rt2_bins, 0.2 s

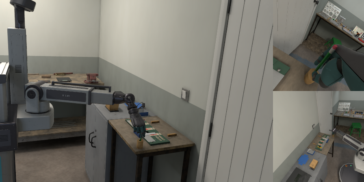R 632 -386 91, 16 0 -99, 1 -100 0, 17, tips 16 34 121, 23 67 123, 6 65 122, -9 31 77, -18 32 69. Base. Camera -11 -1730 739, 39 89 -24, 92 -38 7

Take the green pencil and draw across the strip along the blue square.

0 129 128 128 128 128 128 195 128 128 128 128 128 128 127 128 128 128 128 128 128 128 128 128 128 128
